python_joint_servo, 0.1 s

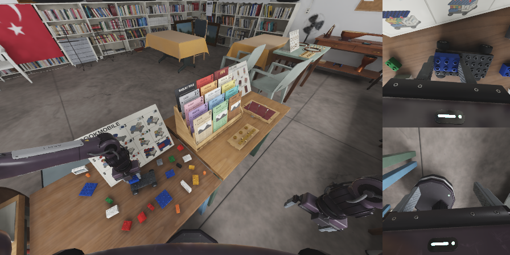R joints 64 109 -97 123 -59 -9 -39, 236 -451 104, -1 0 -100, -63 -77 0, 110. L joints 83 61 -114 104 -62 -11 -25, 406 299 57, 0 0 -100, 40 -92 0, 47. Torso joints 765. Base. Head 0 46. Camera 134 -1 717, 70 0 -72, 0 -100 0
right.servo_j([1.118, 1.897, -1.692, 2.150, -1.027, -0.164, -0.687])
right.gripper.move(0.110)
left.servo_j([1.444, 1.067, -1.983, 1.822, -1.076, -0.187, -0.435])
left.gripper.move(0.047)
torso.move(0.765)
base.move(0.000, 0.000, 0.000)
head.move(-0.001, 0.798)

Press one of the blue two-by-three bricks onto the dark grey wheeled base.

left.servo_j([1.439, 1.067, -1.984, 1.811, -1.067, -0.176, -0.455])
left.gripper.move(0.037)
head.move(0.001, 0.800)
